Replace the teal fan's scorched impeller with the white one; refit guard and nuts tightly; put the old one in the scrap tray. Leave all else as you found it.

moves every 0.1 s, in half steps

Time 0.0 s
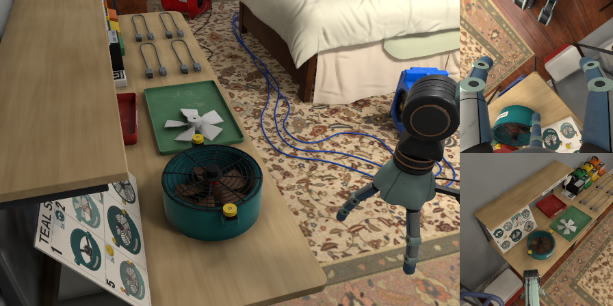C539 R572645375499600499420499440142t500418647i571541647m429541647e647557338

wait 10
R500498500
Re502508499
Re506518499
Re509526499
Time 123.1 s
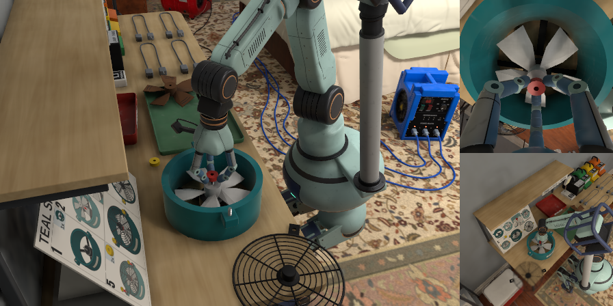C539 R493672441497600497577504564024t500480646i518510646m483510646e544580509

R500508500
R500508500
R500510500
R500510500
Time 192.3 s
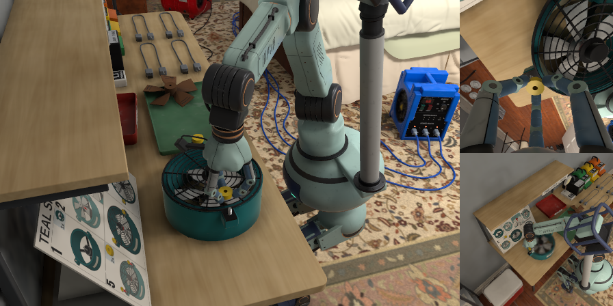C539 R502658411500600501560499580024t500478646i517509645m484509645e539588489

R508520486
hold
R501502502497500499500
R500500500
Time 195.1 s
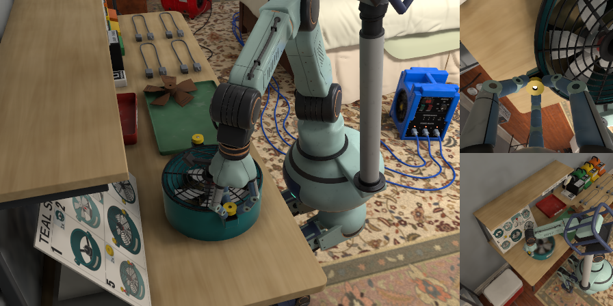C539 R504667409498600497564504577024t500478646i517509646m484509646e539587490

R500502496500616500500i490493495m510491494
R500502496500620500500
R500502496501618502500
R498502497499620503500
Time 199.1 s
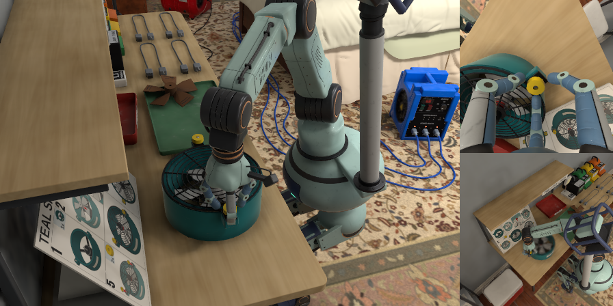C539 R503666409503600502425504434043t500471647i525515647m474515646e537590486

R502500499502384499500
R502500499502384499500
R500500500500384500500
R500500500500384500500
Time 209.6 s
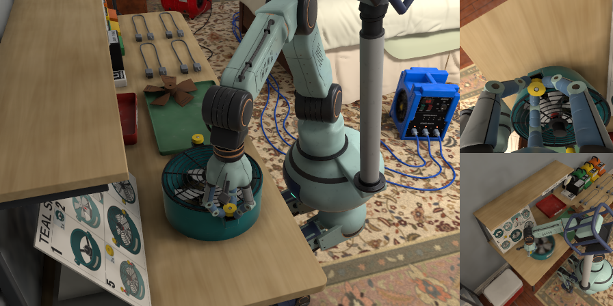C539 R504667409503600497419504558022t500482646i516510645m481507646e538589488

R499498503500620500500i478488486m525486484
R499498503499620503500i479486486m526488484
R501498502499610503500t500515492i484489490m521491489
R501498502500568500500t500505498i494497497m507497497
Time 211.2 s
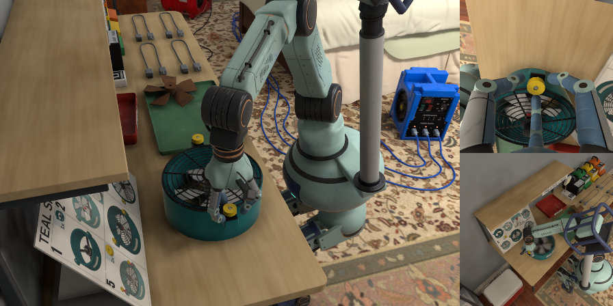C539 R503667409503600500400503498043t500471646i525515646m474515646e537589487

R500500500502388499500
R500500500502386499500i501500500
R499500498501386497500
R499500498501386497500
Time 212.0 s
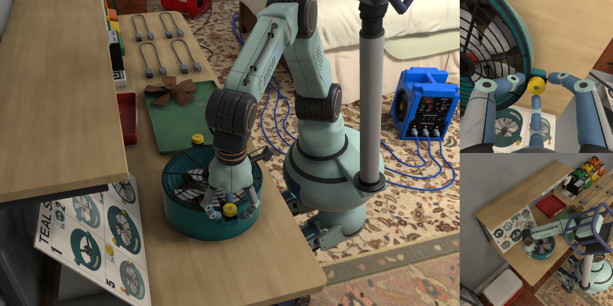C539 R503667409500600504503504400043t500471646i526515646m474515646e538590485

R500500500502386499500m504498500
R500500500500388500500t500504500i496498500m504498500
R500500500500394500500i496498500m504498500
R500500500500432500500t500504500i496498500m504498500
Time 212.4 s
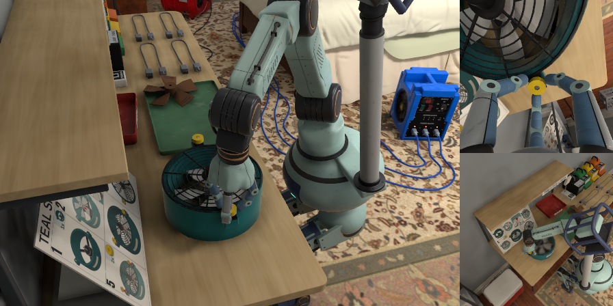C539 R503667409497600502583504444031t500477646i521512647m480512646e538589486

R500500500500476500500t500504500i496498500m504498500
Ri500499500m504498500
Ri500500499m504497500
R500500500500508500500t500504498i493495496m506496497
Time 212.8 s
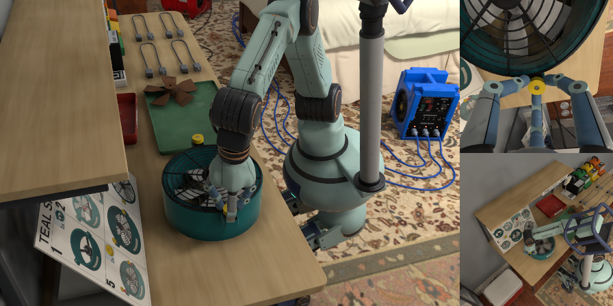C539 R503667409497600502588504453027t500479646i520512647m483510647e539589487

R500500500500542500500t500510495i484490492m514492492
R500500500500578500500t500514493i479488489m519489488
R500500500500594500500i480490490
R500500500500598500500t500515493i478490488m519488488
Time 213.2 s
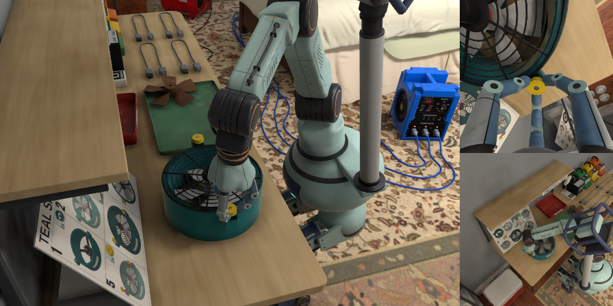C539 R503667409498600503556504417023t500481645i518509646m484510646e538590486

R500498500500596500500t500517492i475489486m522486486
R500498500498598501500t500519490i473488484m524485483
R499500498499598503500
R499500498500596500500i474488485
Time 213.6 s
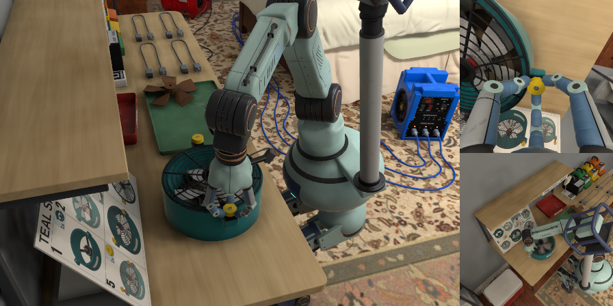C539 R503667409500600504486504401022t500481645i518509646m484509646e538590485

R499498498500576500500
R500498500500560500500
R500498500498554501500
R499498498498550501500t500517492i477491488m522488486
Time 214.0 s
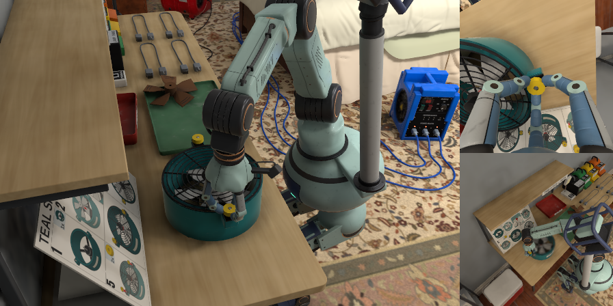C539 R503667409503600503444504417022t500481645i517509646m484509646e537590485

R499498498500550500500t500513494i482494491m518490490
R499498498500552500500t500514493i480493490m519489489
R500500500500552500500t500517492i478491488m521488487
R500500500498552501500t500519490i475490486m524486484
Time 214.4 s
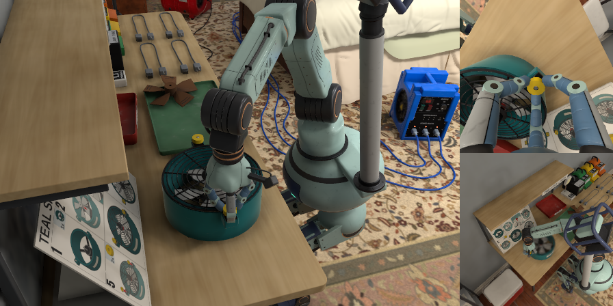C539 R503667409504600502414504449023t500480646i517509646m483509646e537590485

R499498498498550501500t500517492i477491488m522487486
R499498498500550500500t500518491i475490486m524486484
R499500498500550500500t500519490i474489485m525485483
R499500498500550500500
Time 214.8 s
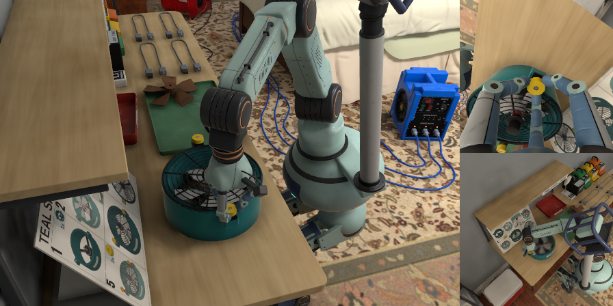C539 R503667409504600500401504484022t500481646i517509646m484510646e537590486

R499498498500552500500
R499498498500552500500
R500498500498552501500i473491485m523482483
R499498498499550503500
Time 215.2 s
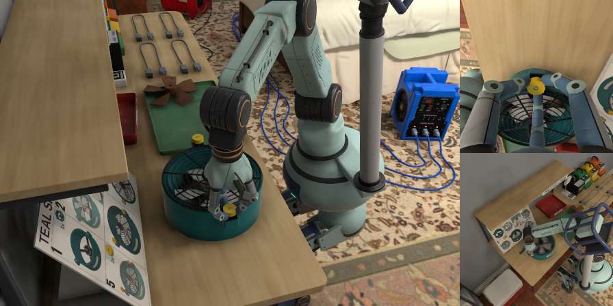C539 R503667409504600499402504522022t500481645i518507646m486512646e537589487

R501498497501538502500i472493485m521479483
R501498497500526500500
R499498498500518500500t500519490i472494485m520478483
R499498498500516500500
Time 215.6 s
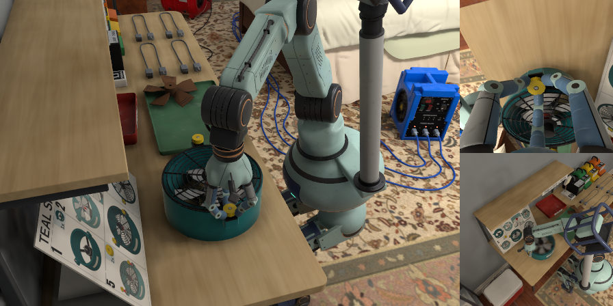C539 R503667409503600498409504542022t500481645i518507646m487513646e538589488

R498498497500518500500m519477483
R499498498498518501500
R500500500500494500500i472495485m518475483
hold
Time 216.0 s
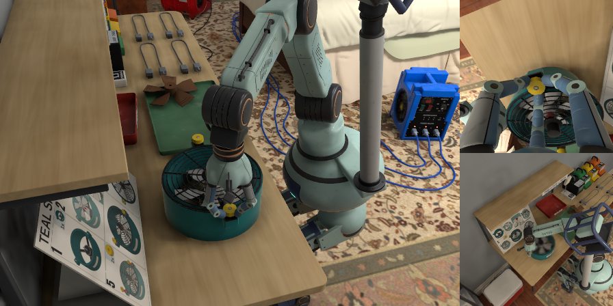C539 R503667409503600498412504547022t500481645i517508646m486512646e538589488

hold
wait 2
Rt500511495i485495493m512486491
Rt500501500i499499500m501498500
Rt500498500i502501500m498501500
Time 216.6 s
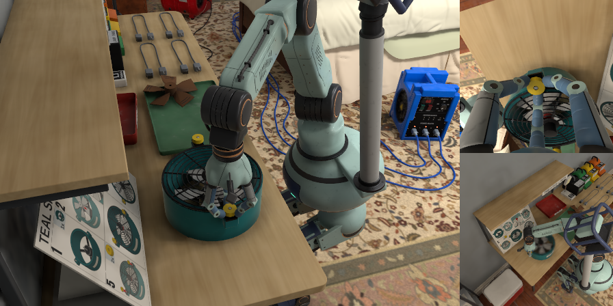C539 R503667409504600498411504545024t500479646i517510646m485513646e538589488

Rt500496500i503502500m497502500
Rt500491500i508505500m490504500
Rt500490500i509505500m488503500
Rt500494500i507504500m491502500
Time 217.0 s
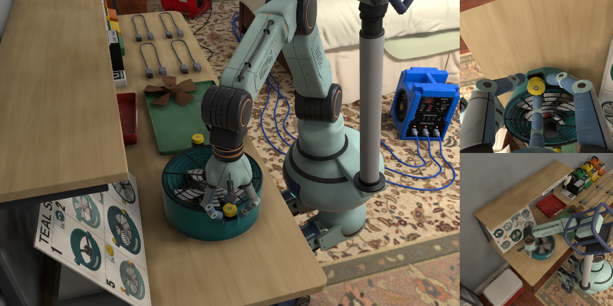C539 R503667409504600498411504545043t500470646i525515646m476516646e538589488

Rt500498500m496500500
R500488500i501500500
R498460501
R495442519500498500500t500494500i505503500m495502500
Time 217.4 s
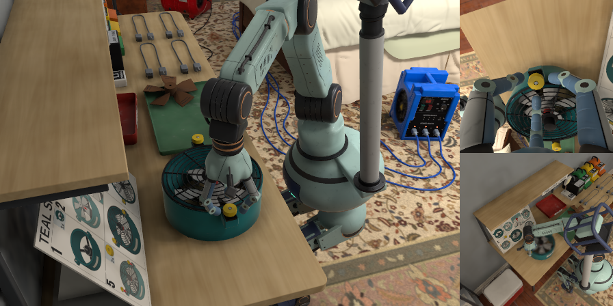C539 R503662409504600498411504545046t500469646i527515646m473516646e538589488

R485444553500494500500
R474460585500488500500
R467480605500480500500
R465494614500472500500
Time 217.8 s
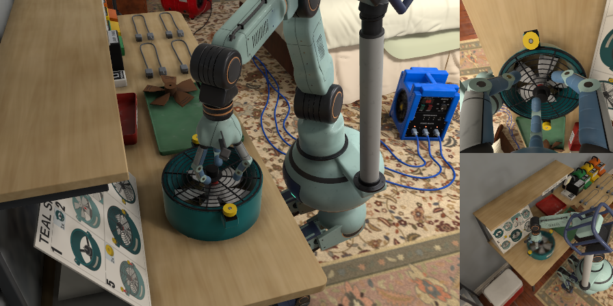C539 R497655428504600498406504535057t500463646i531518646m469518646e541583500

R465500618502468499500
R464500616502464499500
R463500615501462502500
R465500618501458502500
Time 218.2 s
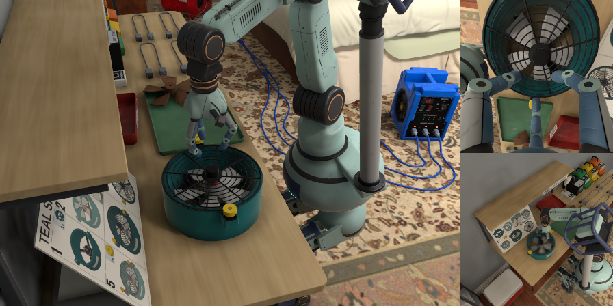C539 R490655454503600498400504508057t500463646i531518646m469518646e548579514

R465500618503456501500
R463500615502456499500
R463502615502454499500
R464500616501454502500
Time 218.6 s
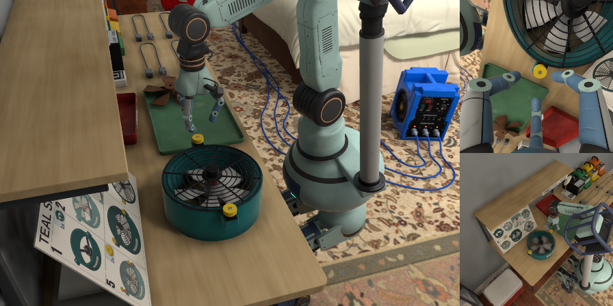C539 R482655479504600499403503475057t500463646i531518646m469518646e555577520

R465500618501454502500
R465500618503452501500
R463502615503452501500
R463502615501454502500
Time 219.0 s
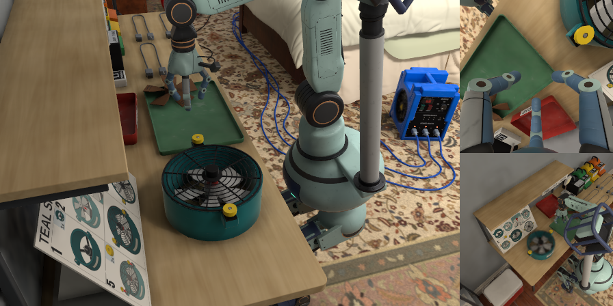C539 R474655504503600499418502443057t500463646i531519646m469518646e557577519

R464500616501454502500
R464500619501454502500
R463500615503456501500
R462502616504458502500
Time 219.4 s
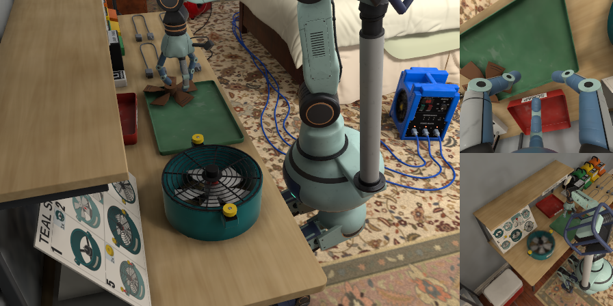C539 R467654529502600499442500419057t500463646i531519646m469518646e552578517

R463502617502460503500
R464500616501462502500
R463500617501464502500
R463508617501468502500
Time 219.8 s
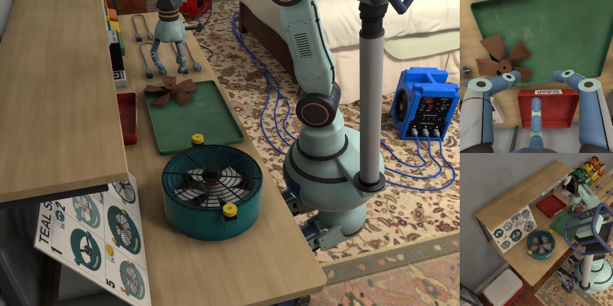C539 R460654551501600499463499407057t500463646i531519646m469518646e540581521

R464520612503474501500
R467538601503482501500
R475564575501492502500
R484578547
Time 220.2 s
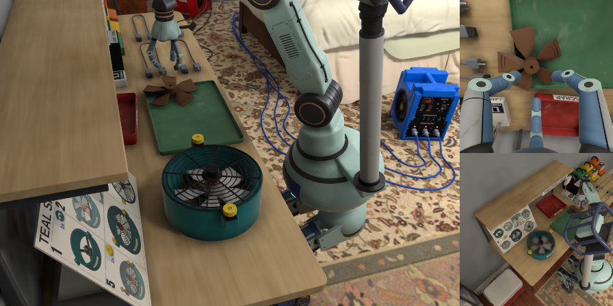C539 R453665573500600499477499403057t500463646i531519646m469518646e528586531

R492570521
R498550508503500501500
R501524502
hold
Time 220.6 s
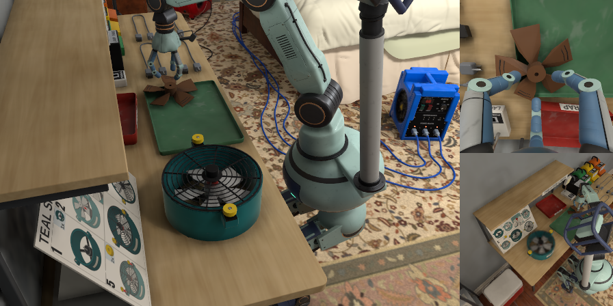C539 R452673575500600500477500403057t500463646i531519646m469518646e525588533

hold
R499518498505512504500
R498536497510522506500t500504500i496498500m504498500
R500544496513526506500
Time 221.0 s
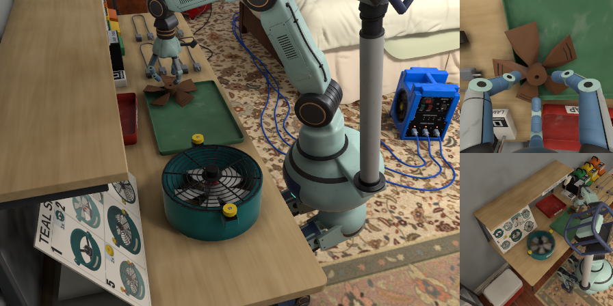C539 R452678575498600505466504406053t500465646i530518646m470517646e525588532

R498546497512526505500
R499536498506516503500t500502500i496497499m504498499
R500528500t500509498i488493496m512493496
R500514500t500504501i497498501m503498501
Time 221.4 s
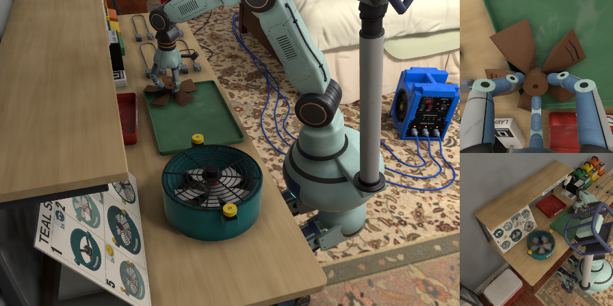C539 R452685575497600509457507410042t500469646i525514645m475514645e524588531

R500504500t500503501i499499501m502499501
Rt500503499i497498499m503498499
Rt500513495i483490492m517490492
Rt500522489i472484483m528484483
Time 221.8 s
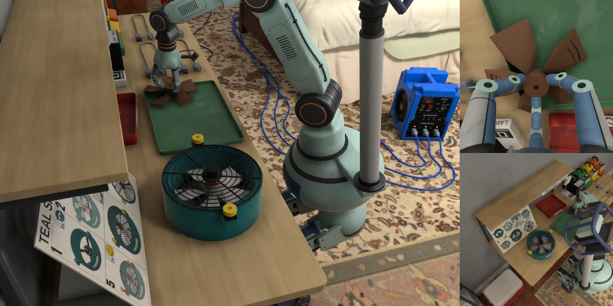C539 R452686575497600509457507410036t500473646i522513645m478512645e524588531

Rt500523489i471483482m528484482
Rm527485483
hold
Rm527486484
hold
R500496500
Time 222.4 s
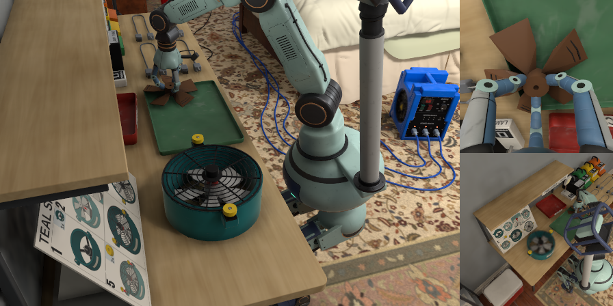C539 R452686575497600509457507410033t500474645i521512645m480511645e524588531

R500478500497500499500
R500454500494500497500
R500424500488500495500
R498406492487500498500
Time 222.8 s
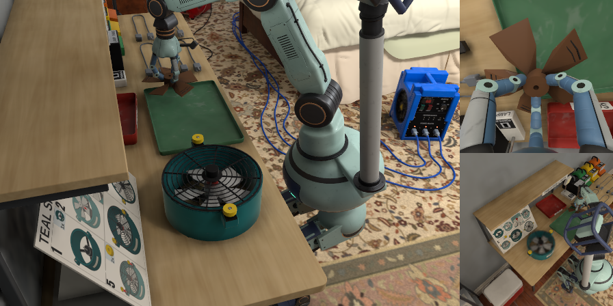C539 R452676575498600504457503410033t500474645i521512645m480511645e526587531

R492414458487500510500
R485436420487500522500
R484448398490498529500
R480456396489498532500
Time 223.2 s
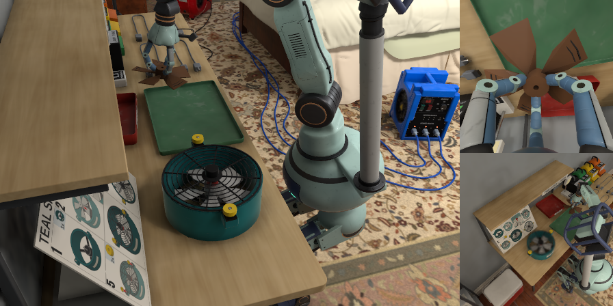C539 R448660557482598495459488410033t500474645i521512645m480511645e536582525

R471466401489500532500
R454480411489500532500
R428504433490500527500
R405526457493500523500
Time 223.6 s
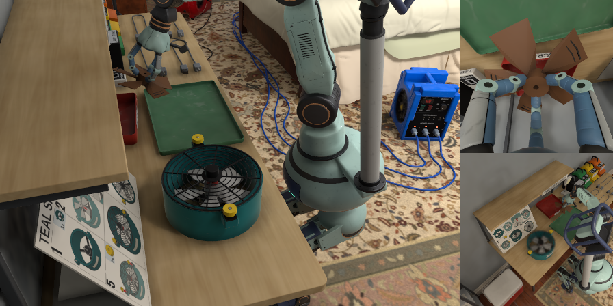C539 R436657540462592489463474411033t500474645i521512645m480511645e542580520

R389534466493500520500
R387532467494500517500
R390534467496500514500
R398540472498500508500
